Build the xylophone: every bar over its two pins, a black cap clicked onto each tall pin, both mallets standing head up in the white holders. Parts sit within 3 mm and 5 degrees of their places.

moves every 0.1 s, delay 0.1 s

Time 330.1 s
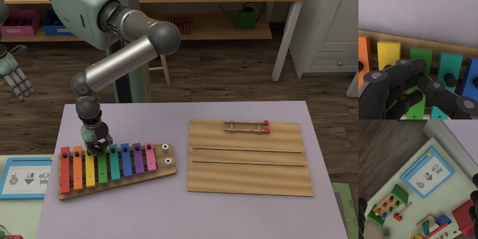C552 R343751483500600500578500437126t500425645i523574647m500574647r477574647e315665552 L425780432500600499598501519000t500507643i523500645m500493648r477501645e486681466

L499509500
L499498500
L511490501
L531488504e529504517
L536494508t500496499i500498500m500506497r500498500e528503518
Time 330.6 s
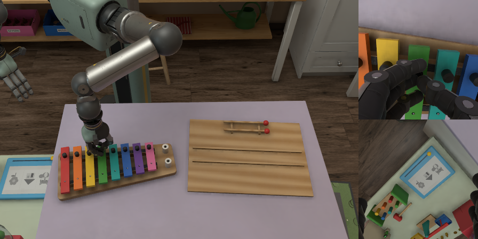C552 R342751481500600500577500437126t500425645i523574647m500574647r477574647e315665552 L431777431499600500598500519000t500507644i523501645m500493648r477501645e491682469

L519504506t500495499i500499500m500506497e512503507
L504510502t500494498r500499500
L499513500m500507497
L498513501t500496498i500501500r500502500
L498515501r500501500
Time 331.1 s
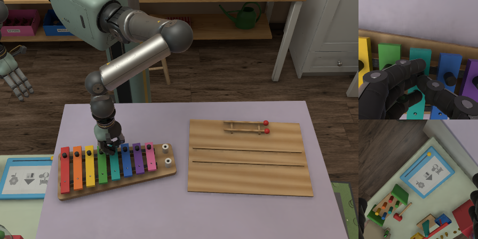C552 R343751483500600500578500437126t500425645i523574647m500574647r477574647e315665552 L436780433500600499598500519000t500507643i523500645m500492648r477500645e495683471

L498516501t500496499
L498516501
L498509501
L499498501
L510491502e509495510
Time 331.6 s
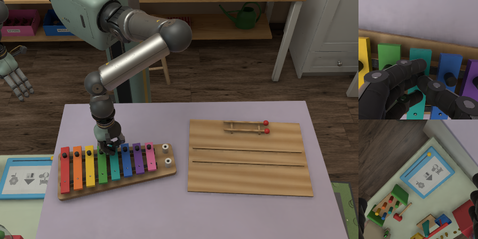C552 R343751482500600500577500437126t500425645i523574647m500574647r477574647e315665552 L436779433500600500598500519000t500508644i523501645m500493648r477501645e494682471

L530488505m500507498e521492522
L535490508e521493523
L520494506i500498500m500506498r500498500e510496512
Lm500506497
Lt500495498i500499500r500499500
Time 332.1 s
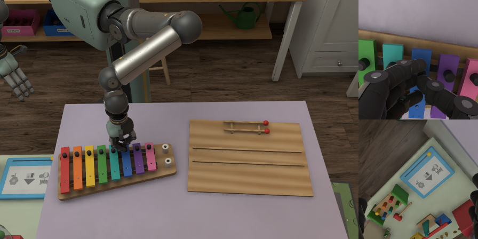C552 R343751482500600500577500437126t500425645i523574647m500574647r477574647e315665552 L447776434499600500598501518000t500506644i523499645m500493648r477500645e502680479

Lt500493497i500501499m500508496r500501499
Lt500492496i500502499
Lt500499500i500499501m500505498r500499501
L501499502i500498501r500498501
L501499502t500501500m500505498
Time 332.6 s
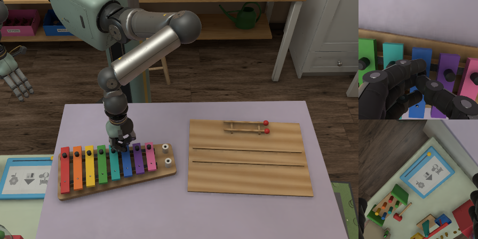C552 R343751482500600500577500437126t500425645i523574647m500574647r477574647e315665552 L447776434499600500598501519000t500506644i523499645m500492648r477499646e502680479

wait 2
Lt500499499m500504498
L500500501
L500505501
L501511501
L501513501
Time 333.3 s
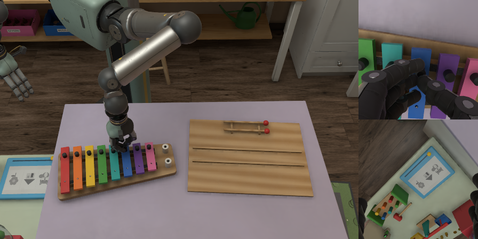C552 R343751482500600500577500437126t500425645i523574647m500574647r477574647e315665552 L447778434499600500598501519000t500507644i523498646m500493648r477498646e502681478

L500512501
L500513502t500496499i500503500m500507498r500503500
L499515502
L499515502t500496500
L499513502
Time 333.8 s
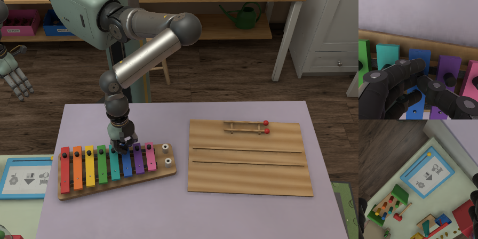C552 R343751483500600500578500437126t500425645i523574647m500574647r477574647e315665552 L448780434500600499598500519000t500507643i523500646m500492648r477500646e502682477

L499503502
L503493502
L520489504
L536489507m500508497
L529498507499500501500t500498499i500497500m500505497r500497500
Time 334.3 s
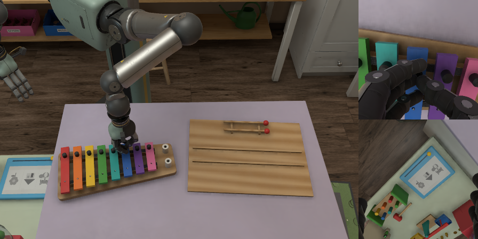C552 R342751482500600500577500437126t500425645i523574647m500574647r477574647e315665552 L455777435499600500598501519000t500506644i523501646m500493648r477501646e507681484

L512508504t500498499
L501513501t500497499i500498500m500506498r500498500
L498513500t500493497i500501499m500508497r500501499
L499514501t500496499i500502500m500508498r500503500
L499516500
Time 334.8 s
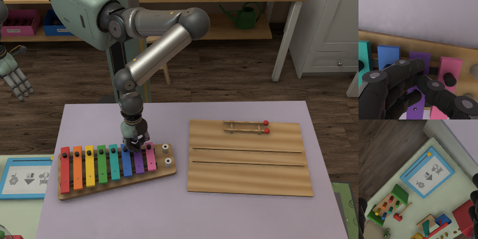C552 R343751483500600500578500437126t500425645i523574647m500574647r477574647e315665552 L459780436499600499598501519000t500506643i523500645m500492648r477500645e509682485

L499516500
L498514500
L498504500
L502493501
L520489503
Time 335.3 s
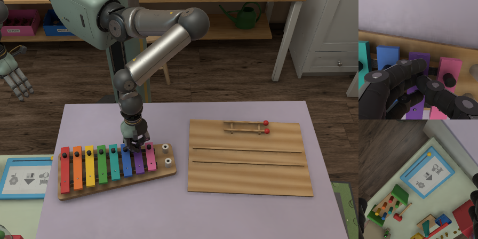C552 R343752482500600500577500437126t500425645i523574647m500574647r477574647e315665552 L459779435499600500598501519000t500506644i523500646m500492648r477502646e508682485

L536489506t500499499i500497500m500505497r500496500
L530498507t500499500m500505497
L511508504
L501513501t500494498i500501500m500507497r500500499
L498512499t500493497i500502499m500508497r500502499
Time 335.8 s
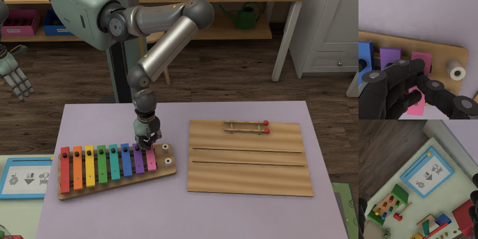C552 R343751482500600500577500437126t500425645i523574647m500574647r477574647e315665552 L469779437499600500598501519000t500507644i523498645m500492648r477498646e512680493

L498514500t500496498i500503500r500503500
L498516500
L498516500m500509497
L498513500
L498503500
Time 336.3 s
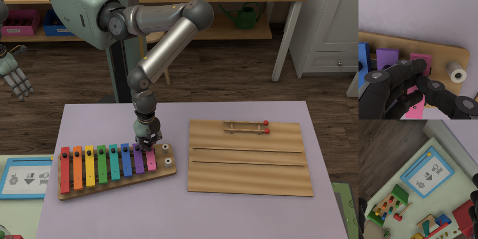C552 R343751483500600500577500437126t500425645i523574647m500574647r477574647e315665552 L470780437500600499598501519000t500507643i523501646m500492648r477501645e512680492

L498492500e497493503
L499487500
L499486502t500495499i500498500m500506498r500498500
L499490503m500506497
hold
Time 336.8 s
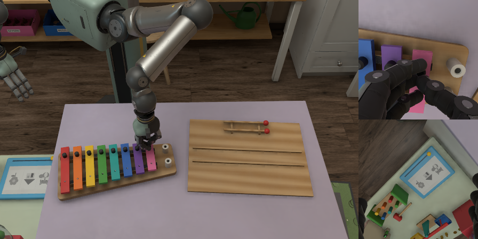C552 R343751482500600500577500437126t500425645i523574647m500574647r477574647e315665552 L469775437499600500598501519000t500506644i523500645m500493648r477500645e511677494

hold
Lt500495498i500500499m500507497
Lt500494497i500501499r500501499
Lt500496498i500501500r500500499
Lt500499500i500498501m500505498r500498501
